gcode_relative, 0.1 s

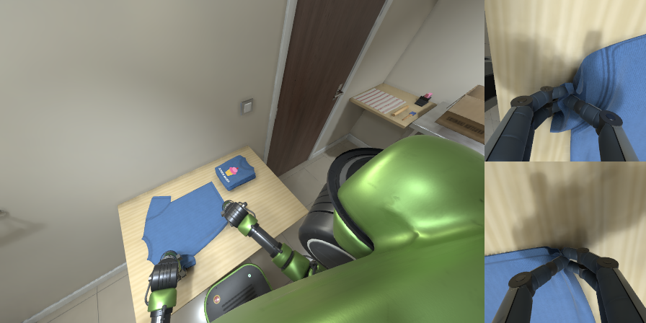R 381 -140 891, -1 0 -100, -100 4 1, 0, tips 0 -4 140, 12 6 144, -12 8 145. L 303 159 876, -10 -1 -100, 99 9 -10, 0, tips 0 6 141, 12 -7 144, -12 -6 144. Base. Camera 96 -38 1737, 54 -32 -78, -50 -86 0

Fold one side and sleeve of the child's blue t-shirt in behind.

T1 G91 G1 X-0.3 Y-0.3 Z1.4
T2 G91 G1 X-0.5 Y-0.1 Z4.0 A0.1 B0.2 C0.0 S0.0
